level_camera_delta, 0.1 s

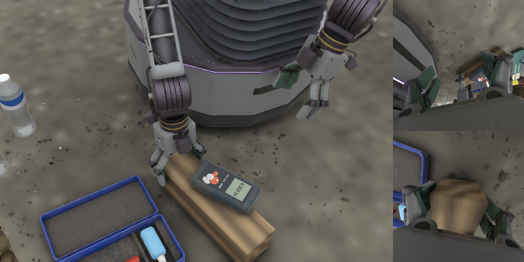R -11 790 574, 8 99 -11, 84 0 54, 97. L 252 620 653, -31 94 -13, 36 -1 -93, 96. Camera 853, 3 75 66, 100 -4 0

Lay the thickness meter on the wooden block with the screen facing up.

R498498498499502499515
